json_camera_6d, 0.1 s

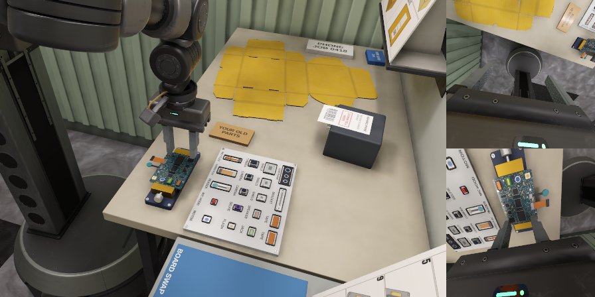R -87 1 729, -3 76 65, -96 -21 20, 41. L -96 -411 814, -4 76 65, -21 63 -75, 110. Base. Camera 530, 4 -76 -65
{"right": {"position": [-0.087, 0.001, 0.729], "rotation": [-0.291, 0.617, -0.731, -0.956, -0.213, 0.202], "gripper": 0.041}, "left": {"position": [-0.096, -0.411, 0.814], "rotation": [0.977, 0.165, -0.137, -0.211, 0.631, -0.746], "gripper": 0.110}, "base": [0.000, 0.000, 0.000]}

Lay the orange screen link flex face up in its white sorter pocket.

{"right": {"position": [-0.124, 0.007, 0.725], "rotation": [-0.291, 0.616, -0.732, -0.956, -0.218, 0.197], "gripper": 0.041}, "left": {"position": [-0.096, -0.411, 0.814], "rotation": [0.977, 0.164, -0.138, -0.211, 0.631, -0.746], "gripper": 0.110}, "base": [0.000, 0.000, 0.001]}
